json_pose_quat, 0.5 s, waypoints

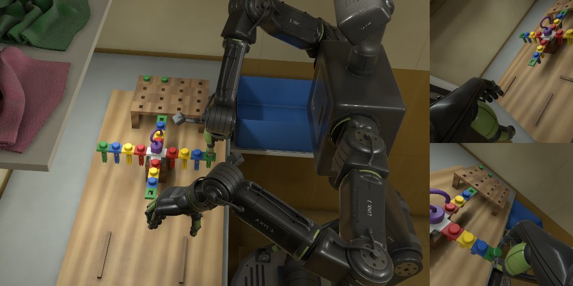R 369 11 143, 2 -1 -100, -3 -100 1, 9, tips 16 29 124, 16 61 126, 6 45 63, -10 43 56, -22 42 51. L 437 355 230, 0 2 -100, -90 44 1, 66, tips 15 -6 124, 21 -87 125, 4 -87 125, -13 -87 121, -27 -87 110. Base. Camera 388 1103 1161, -2 -74 -67, -100 -3 6
{"right": {"position": [0.369, 0.011, 0.143], "rotation": [0.006, 1.000, -0.017, 0.010], "gripper": 0.009, "thumb": [0.016, 0.029, 0.124], "index": [0.016, 0.061, 0.126], "middle": [0.006, 0.045, 0.063], "ring": [-0.010, 0.043, 0.056], "little": [-0.022, 0.042, 0.051]}, "left": {"position": [0.437, 0.355, 0.230], "rotation": [0.005, -0.531, 0.847, 0.007], "gripper": 0.066, "thumb": [0.015, -0.006, 0.124], "index": [0.021, -0.087, 0.125], "middle": [0.004, -0.087, 0.125], "ring": [-0.013, -0.087, 0.121], "little": [-0.027, -0.087, 0.110]}, "base": [0.000, 0.000, 0.000]}

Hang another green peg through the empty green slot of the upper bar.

{"right": {"position": [0.369, 0.011, 0.131], "rotation": [0.005, 1.000, -0.017, 0.010], "gripper": 0.000, "thumb": [0.017, 0.040, 0.121], "index": [0.017, 0.051, 0.123], "ring": [-0.011, 0.044, 0.055], "little": [-0.021, 0.041, 0.051]}, "left": {"position": [0.437, 0.355, 0.231], "thumb": [0.015, -0.006, 0.125], "little": [-0.027, -0.090, 0.109]}}
